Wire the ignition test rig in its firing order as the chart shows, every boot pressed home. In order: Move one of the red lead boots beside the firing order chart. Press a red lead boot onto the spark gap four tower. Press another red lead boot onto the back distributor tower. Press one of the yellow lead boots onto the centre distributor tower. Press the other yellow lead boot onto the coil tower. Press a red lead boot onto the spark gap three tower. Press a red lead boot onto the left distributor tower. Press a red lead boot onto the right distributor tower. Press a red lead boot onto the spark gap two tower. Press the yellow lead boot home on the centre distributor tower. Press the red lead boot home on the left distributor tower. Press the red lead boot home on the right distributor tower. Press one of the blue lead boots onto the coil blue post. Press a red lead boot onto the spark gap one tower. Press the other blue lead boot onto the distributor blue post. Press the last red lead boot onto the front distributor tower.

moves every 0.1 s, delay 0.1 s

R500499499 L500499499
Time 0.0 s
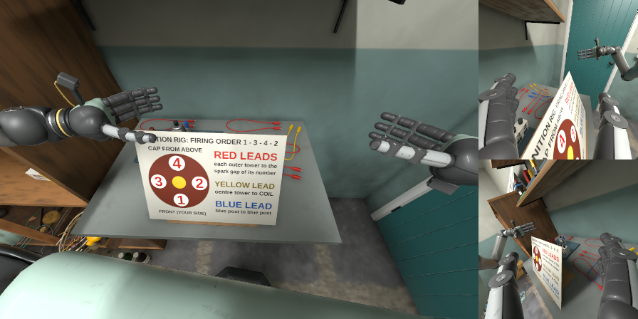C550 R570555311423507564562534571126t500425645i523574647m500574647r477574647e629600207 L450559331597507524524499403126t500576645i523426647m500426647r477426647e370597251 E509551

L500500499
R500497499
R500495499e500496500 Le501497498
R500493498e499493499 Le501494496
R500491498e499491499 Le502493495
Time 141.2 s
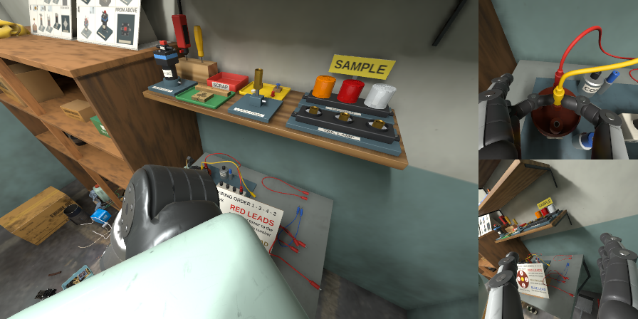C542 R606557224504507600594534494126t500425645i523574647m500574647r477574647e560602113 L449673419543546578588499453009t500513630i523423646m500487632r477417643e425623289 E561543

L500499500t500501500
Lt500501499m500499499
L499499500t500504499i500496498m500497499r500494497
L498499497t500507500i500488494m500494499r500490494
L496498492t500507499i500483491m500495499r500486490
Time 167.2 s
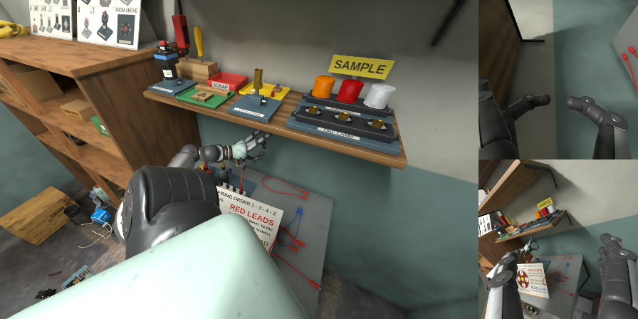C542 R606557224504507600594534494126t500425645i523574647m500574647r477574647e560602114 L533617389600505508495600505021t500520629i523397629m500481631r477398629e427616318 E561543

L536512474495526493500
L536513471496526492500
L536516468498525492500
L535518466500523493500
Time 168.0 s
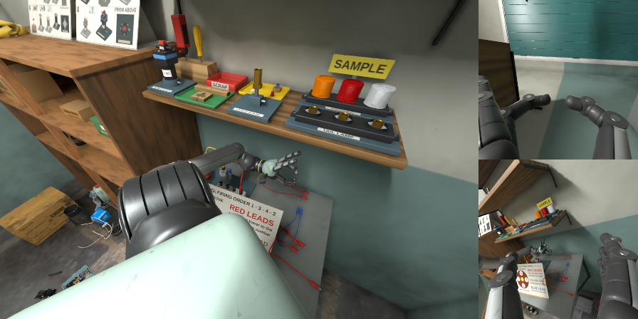C542 R606557223504507600594534494126t500425645i523574647m500574647r477574647e560602113 L562631360580485443517599498021t500520629i523397629m500481631r477398629e456605350 E561543

L521525457510515496500
L518525456511515497500
L516526456513515498500
L515526457515514498500
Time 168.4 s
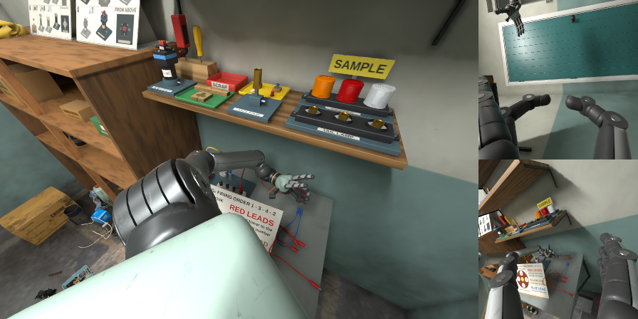C542 R606557223504507600594534494126t500425645i523574647m500574647r477574647e559602113 L571642342565490424524597508021t500520629i523397629m500481631r477398629e472601356 E561543

L514527457516514497500
L513528456518514498500
L512527457519514498500
L511527456520514498500
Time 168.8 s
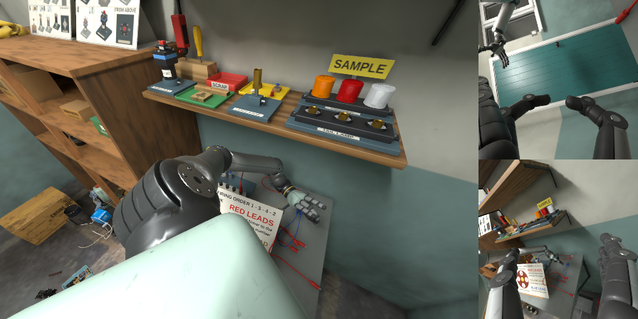C542 R606557223504507600594534494126t500425645i523574647m500574647r477574647e559602113 L577654324548508413531592526021t500520629i523397629m500481631r477398629e486598357 E561543

L510527457522514498500e527499495
L507526460523514498500e524501494
L504525462524514497500
L501525465525513497500
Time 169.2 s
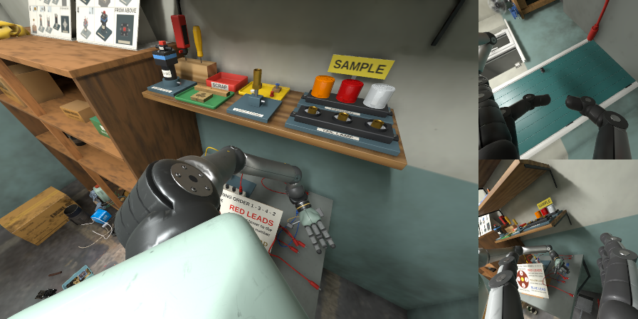C542 R606557223504507600594534494126t500425645i523574647m500574647r477574647e559603113 L581667306530536411542578546021t500520629i523397629m500481631r477398629e495598355 E561543

L499523469526512497500
L496523473526511496500
L494522478526510496500
L492521482526510496500
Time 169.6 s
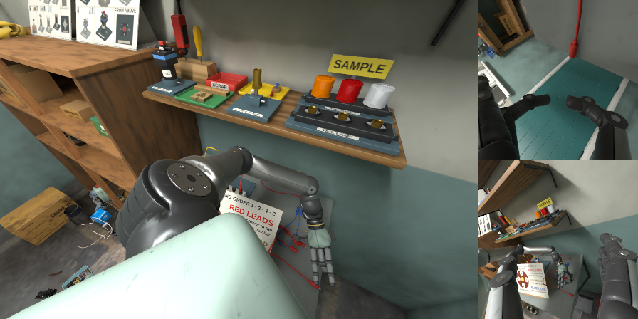C542 R606557223504507600594534494126t500425645i523574647m500574647r477574647e559602114 L580679293518565427555555563021t500520629i523397629m500481631r477398629e500598354 E561543

L491520487526509495500
L490520491525509495500
L490519494523508495500
L490517496520507496500
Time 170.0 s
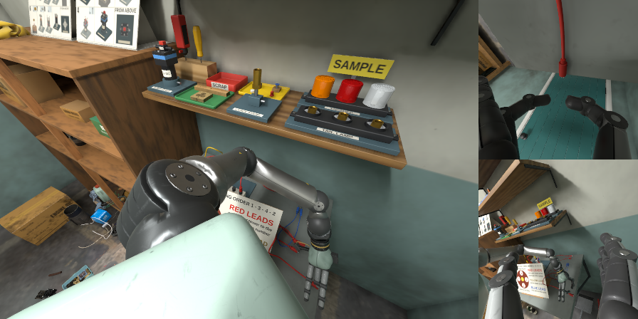C542 R606557223504507600594534494126t500425645i523574647m500574647r477574647e559602114 L576688289515587453568525569021t500520629i523397629m500481631r477398629e504598353 E561543

L492512497515505497500
L495507499510503498500
L497503500505501499500
hold
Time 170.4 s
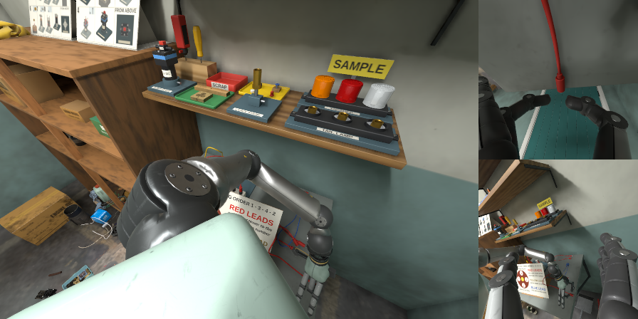C542 R606557223504507600594534494126t500425645i523574647m500574647r477574647e559602114 L574693288516594470573509568021t500520629i523397629m500481631r477398629e506599351 E561543

hold
hold
L500505499500497500500
L501510498499495499500
L500512499499496499500
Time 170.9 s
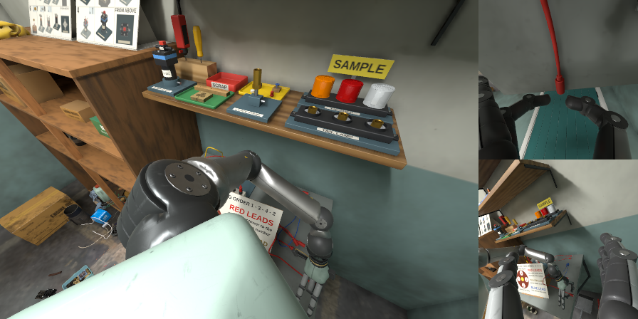C542 R606557223504507600594534494126t500425645i523574647m500574647r477574647e559602114 L574695288517594471571509570021t500520629i523397629m500481631r477398629e506601350 E561543

L500510500500497499500
L499508500
L499507500
hold
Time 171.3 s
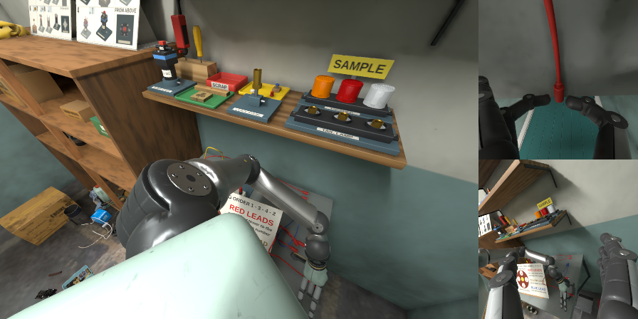C542 R606557223504507600594534494126t500425645i523574647m500574647r477574647e559602114 L575699288519594472568508573021t500520629i523397629m500481631r477398629e505603349 E561543

hold
hold
L499501500
L499503500
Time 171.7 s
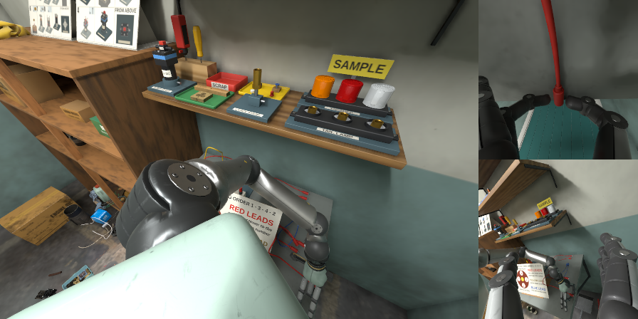C542 R606557223504507600594534494126t500425645i523574647m500574647r477574647e559602114 L575700288519594472568508573021t500520629i523397629m500481631r477398629e505603349 E561543

hold
Lt500500501
hold
Lt500501502
Lt500500501m500502500
Lt500496501m500505500
L498502500
Lm500505500
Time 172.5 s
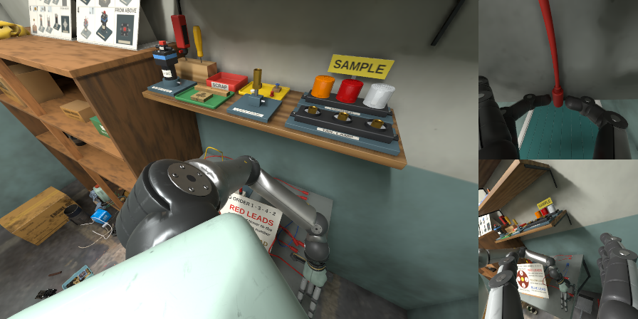C542 R606557223504507600594534494126t500425645i523574647m500574647r477574647e559602114 L575700288520594472568508573016t500518628i523397629m500484631r477398629e505603349 E561543

L497502499t500497501m500505500
Lt500502501m500501500
Lt500496498i500502502m500510494r500501501
Lt500490494i500505504m500519487r500503503
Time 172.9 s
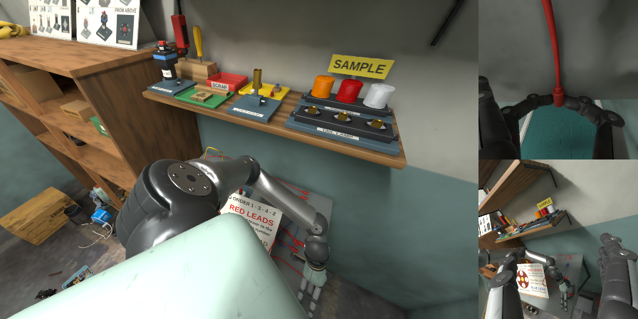C542 R606557223504507600594534494126t500425645i523574647m500574647r477574647e559602114 L575701288520594472568508573012t500516628i523397629m500487631r477398629e505603349 E561543

Lt500485491i500506505m500524482r500505504
L498499500i500506505m500522484r500506505
L498496500t500484491i500506505m500523485r500506505
L499492500t500485492i500506505m500521487r500506505
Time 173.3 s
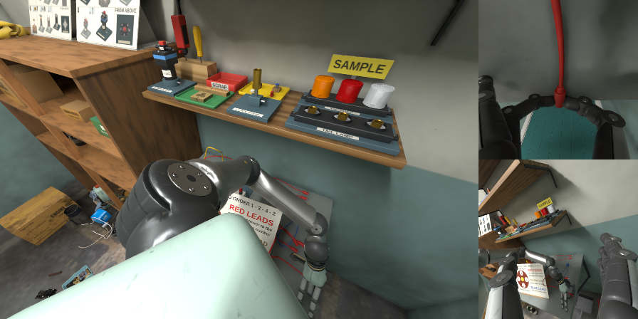C542 R606557223504507600594534494126t500425645i523574647m500574647r477574647e559602114 L575700287519594472568508573008t500515628i523402633m500489629r477403633e505603349 E561543

L499488500t500487493i500506505m500519489r500507505
L499485500t500491495i500507505m500515492r500507504
L499485501t500493496m500511495r500507504
L499490501r500507504
